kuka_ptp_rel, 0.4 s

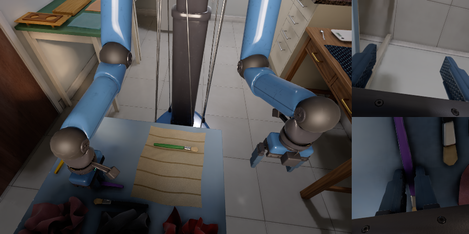R joints 1 26 67 0 -92 90, 592 -228 132, 0 -1 -100, 100 -3 0, 18. L joints 10 15 100 0 -114 -10, 505 293 220, 0 0 -100, 0 100 0, 94. Torso joints 705. Base. Camera 794 29 727, -65 -6 -76, -12 99 3

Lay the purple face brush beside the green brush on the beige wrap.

R: PTP_REL {A1 -0.01, A2 0.04, A3 0.01, A4 -0.01, A5 -0.08, A6 0.01}
R: GRIP(11.0)
